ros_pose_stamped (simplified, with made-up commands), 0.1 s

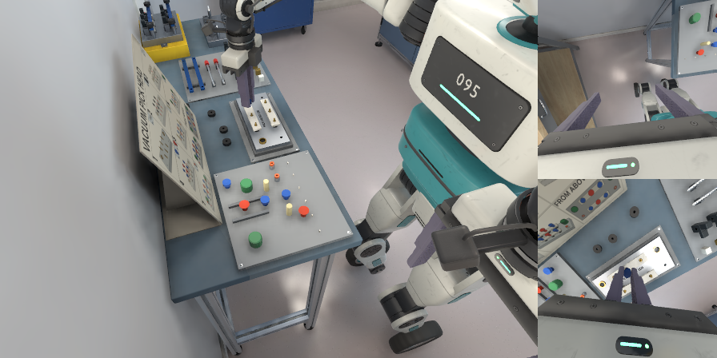R 426 -407 89, 0 1 -100, -68 -73 -1, 16. L 340 275 249, 0 0 -100, 0 -100 0, 128. Base. Camera 568 323 653, -16 -60 -78, -95 30 -4
right_pose: {position: {x: 0.4262, y: -0.4068, z: 0.0887}, orientation: {x: -0.931, y: 0.365, z: 0.000, w: 0.005}}
right_gripper: {position: 0.0161}
left_pose: {position: {x: 0.3396, y: 0.2746, z: 0.2494}, orientation: {x: 1.000, y: 0.000, z: 0.000, w: 0.001}}
left_gripper: {position: 0.1280}
base: {forward: 0.0000, left: 0.0000, turn_left: 0.000}

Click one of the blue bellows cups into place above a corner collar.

right_pose: {position: {x: 0.4225, y: -0.4404, z: 0.0797}, orientation: {x: -0.939, y: 0.345, z: -0.003, w: -0.001}}
right_gripper: {position: 0.0134}
left_pose: {position: {x: 0.3394, y: 0.2745, z: 0.2492}, orientation: {x: 1.000, y: 0.000, z: 0.000, w: 0.000}}
base: {forward: -0.0002, left: 0.0000, turn_left: 0.000}
